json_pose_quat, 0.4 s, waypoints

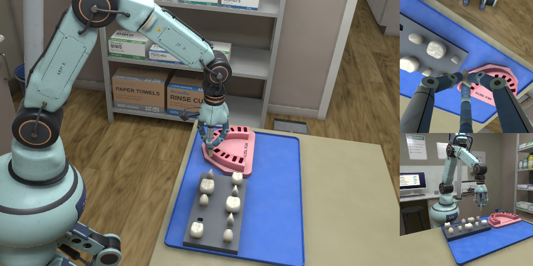R 447 1 145, 1 -1 -100, 30 95 0, 11, tips 0 -16 146, 11 6 146, -12 5 146. Base. Camera 246 -971 905, 13 80 -59, 99 -13 5
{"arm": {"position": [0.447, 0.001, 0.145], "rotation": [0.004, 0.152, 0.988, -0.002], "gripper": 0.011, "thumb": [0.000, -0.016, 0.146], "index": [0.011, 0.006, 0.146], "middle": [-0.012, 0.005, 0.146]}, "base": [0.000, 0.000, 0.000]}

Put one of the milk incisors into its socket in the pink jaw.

{"arm": {"position": [0.475, 0.101, 0.144], "rotation": [0.004, 0.224, 0.975, 0.004], "gripper": 0.000, "thumb": [0.000, -0.009, 0.142], "index": [0.000, 0.000, 0.140], "middle": [0.000, 0.001, 0.141]}}
